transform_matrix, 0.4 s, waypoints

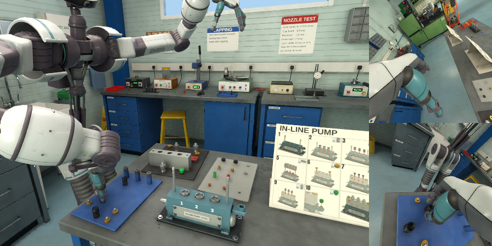R 322 -293 44, 0 0 -100, -80 61 0, 24, tips 22 35 153, 34 79 155, 9 79 155. L 635 370 638, -1 0 -100, -96 -27 1, 119, tips 21 14 152, 30 -130 154, 6 -130 154. Base. Camera 873 -817 540, -36 88 -32, 93 37 -3
right matrix: -0.606 -0.795 0.003 0.322 -0.795 0.606 -0.002 -0.293 0.000 -0.004 -1.000 0.044; gripper: 0.024; thumb: 0.022 0.035 0.153; index: 0.034 0.079 0.155; middle: 0.009 0.079 0.155
left matrix: 0.273 -0.962 -0.008 0.635 -0.962 -0.273 0.001 0.370 -0.003 0.007 -1.000 0.638; gripper: 0.119; thumb: 0.021 0.014 0.152; index: 0.030 -0.130 0.154; middle: 0.006 -0.130 0.154
base: 0.000 0.000 0.000

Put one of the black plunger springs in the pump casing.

right matrix: -0.606 -0.795 0.003 0.322 -0.795 0.606 -0.002 -0.293 0.000 -0.004 -1.000 0.045; gripper: 0.010; thumb: 0.021 0.041 0.153; index: 0.034 0.071 0.155; middle: 0.009 0.071 0.155
